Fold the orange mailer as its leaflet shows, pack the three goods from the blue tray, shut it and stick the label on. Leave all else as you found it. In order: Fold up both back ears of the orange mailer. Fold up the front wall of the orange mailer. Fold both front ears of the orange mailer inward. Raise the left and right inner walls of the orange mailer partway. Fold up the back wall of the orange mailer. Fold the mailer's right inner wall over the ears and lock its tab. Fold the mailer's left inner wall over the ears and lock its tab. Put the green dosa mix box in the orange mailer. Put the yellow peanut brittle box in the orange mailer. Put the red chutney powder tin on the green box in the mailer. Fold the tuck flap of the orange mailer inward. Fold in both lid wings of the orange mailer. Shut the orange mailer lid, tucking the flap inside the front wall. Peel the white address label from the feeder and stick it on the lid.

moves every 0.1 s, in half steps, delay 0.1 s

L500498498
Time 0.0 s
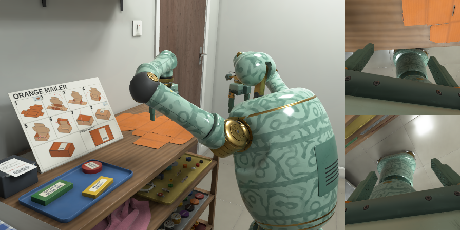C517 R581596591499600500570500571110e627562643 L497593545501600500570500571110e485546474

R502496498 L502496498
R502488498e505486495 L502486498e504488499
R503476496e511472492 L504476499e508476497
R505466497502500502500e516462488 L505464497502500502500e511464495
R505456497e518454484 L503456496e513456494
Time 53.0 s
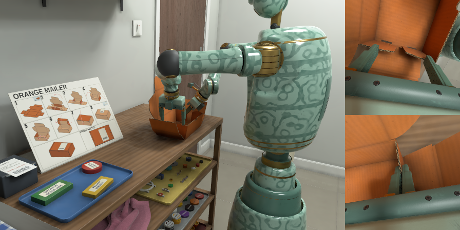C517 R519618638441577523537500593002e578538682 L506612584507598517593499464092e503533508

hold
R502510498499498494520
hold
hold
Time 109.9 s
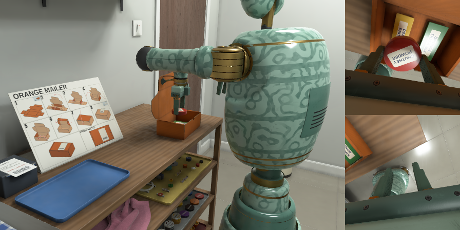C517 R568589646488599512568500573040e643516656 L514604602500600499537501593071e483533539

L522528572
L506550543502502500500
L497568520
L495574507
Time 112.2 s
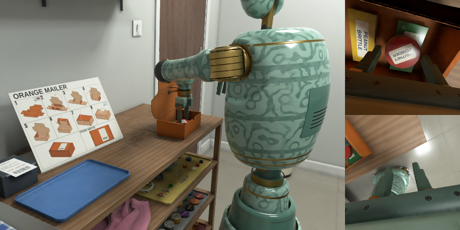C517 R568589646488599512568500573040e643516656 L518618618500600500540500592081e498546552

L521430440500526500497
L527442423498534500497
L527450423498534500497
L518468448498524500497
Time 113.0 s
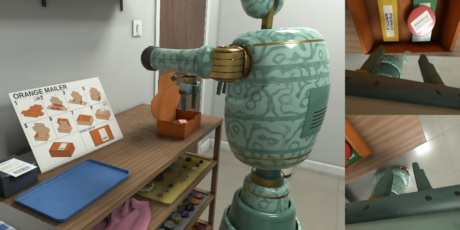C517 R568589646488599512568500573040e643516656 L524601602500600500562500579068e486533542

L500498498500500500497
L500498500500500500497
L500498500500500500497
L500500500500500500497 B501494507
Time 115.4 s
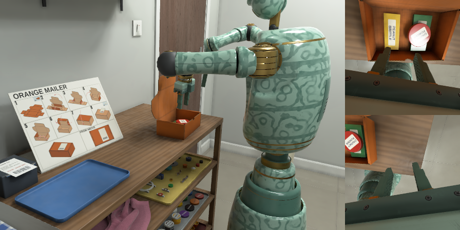C517 R544580658487599504507497600040e611512698 L516597599496598517559489580047e502535524

R468446453501440494500 L463470434529552512496
R469446449501438494500 L462470430529552512500
R469446449501440492500 L462472430529552512500
R469446451501440492500 L463470432528554514500
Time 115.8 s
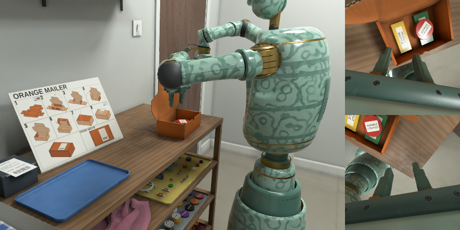C517 R538569647491600499464497593040e601507693 L508590585498592538585481549043e504540496

R464448452501440494500 L465470432528554514497
R448460452501444494500 L465470430529554512500
R426474453503450494500 L462472438529554512500
R404486452503456496500 L444480480529554512500
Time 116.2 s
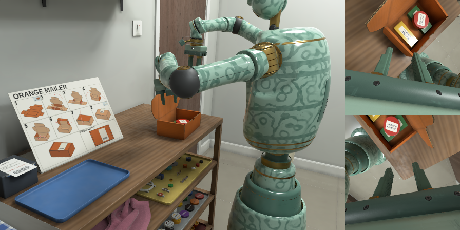C517 R529560637497600498429499570040e589503685 L501584571509583556598483510040e514541473

R391492454500458498500 L424492524531554512500
R385498455501460496500 L414498550530554514500
R393500458502464498500 L421500547526548514500
R432498470502476500500 L451498529519532509500
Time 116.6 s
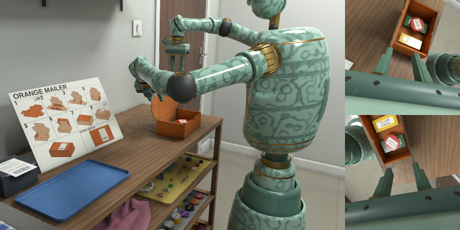C517 R507558627502600498411503546040e571506669 L485582575525571566595494470040e513546477

L484500512
hold
hold
L502500500
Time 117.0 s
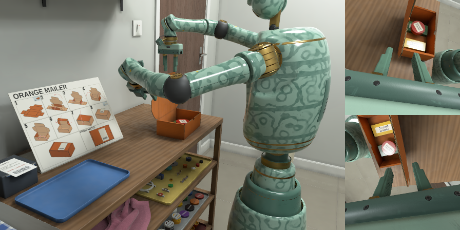C517 R501558625502600499408502539040e564508660 L481582578530568567592498461040e510549485

R498500500
R500508500500500500495 L505506505500500502495
R504526501 L510520512
R506542501500500500494 L515532522500502500494
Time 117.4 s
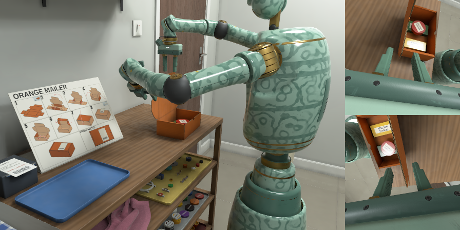C517 R501559625502600499408502539035e564509660 L482583578529568567592499461035e510549485

R504550503500500500495 L518538533500500500495
R502538500 L514528528500500500494
R502518498500500500494 L510514516
R502502498 L502502502500500500494
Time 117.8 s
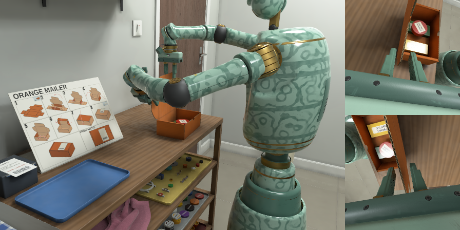C517 R501568625502600499408502539024e564514662 L485590584530568567592498460026e510553488

R502498498500500500494
L500498500500500500495
R500500502500500500497
R502500500500500500494 L502498500500500500495
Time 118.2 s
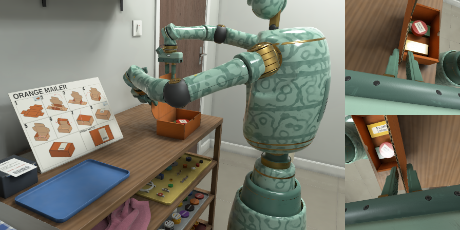C517 R501568625502600499408502539015e564514662 L485590584530568567592498460015e510553489

R502498500500500500495
R502498500500500500496 L500498498500500500497
hold
R500500500500500500497 L500498500500500500497
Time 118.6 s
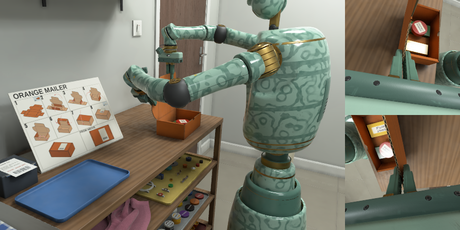C517 R501568625502600499408502539006e564514662 L485590584530568567592498460005e510553489

hold
hold
hold
R504500499505500511500 L502498500500498500500
R507500497514500528500 L502498500498494500504
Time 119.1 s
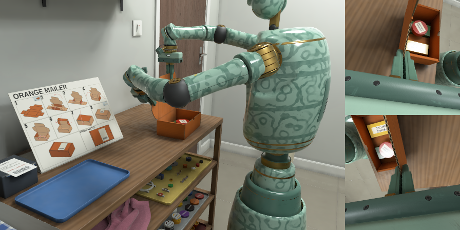C517 R501568625502600499408502539002e564514662 L484590584530568567592498460002e510553489

R511502495520500541500 L502498500498492498500
R511504495522500546500 L502498500497492495500
R511506495522500546500 L502498502497492495500
R508508497522500544500 L502498502497490495500
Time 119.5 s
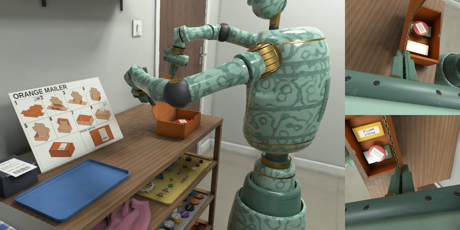C517 R503568624476597510411474538003e569512669 L485590584528568568593497465002e510553488

R508510497522500546500 L502498502497490495500
R508510497522500544500 L504498501497492495500
R508512497522500544500 L504498503497492495500
R507514497522500544500 L502498502497490495500
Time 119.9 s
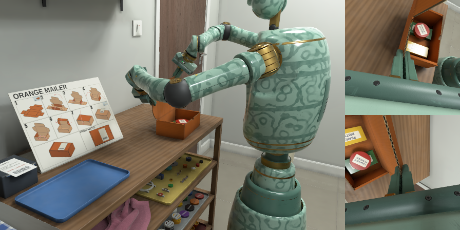C517 R505570623446581523426441532003e572511672 L484590584525569568595494471002e510552486

R504514499522500544500 L502498502495490495500
R504516499522500544500e475520474 L502498500495492495500
R502516500522500544500 L502498500497492495500
R500518500522500542500 L502500500497492495500
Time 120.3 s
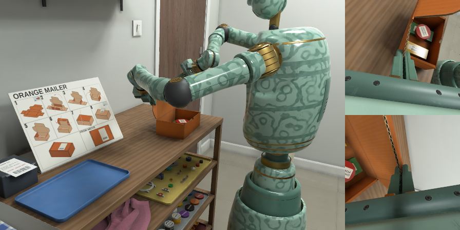C517 R506572623422554533451416522003e569514669 L484590584522570568597491477002e510552486

R500518502522502542500 L502498502497490495500
R500518502522502544500 L502498502497492495500
R498518502522502544500 L502498500497492495500
R496520501522500544500 L502498500497492495500
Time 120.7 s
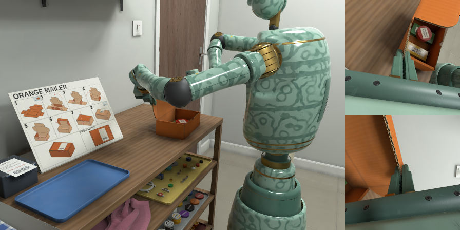C517 R506575623410521538481402509003e563526664 L484590584519570568598489484002e510551485

R493520503522500544500e509604493 L502498500499490496500
R493518503522502544500e519608497 L502498500499492496500
R495518503522502544500e521598491 L504498503499492496500e498490498
R493518503522502542500e521586483 L504498503499492494500
